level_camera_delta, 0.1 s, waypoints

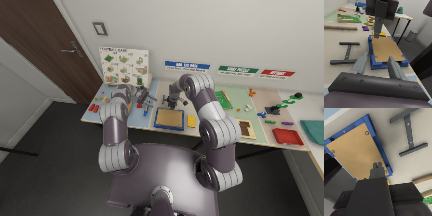R 84 713 460, 1 100 1, 38 -1 93, 2. L -63 707 503, 87 35 -35, -37 1 -93, 58. Base. Camera 801, 0 84 54, 100 0 0

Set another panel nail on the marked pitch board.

R432501514500500502498 L499501501500499500500 B500500500
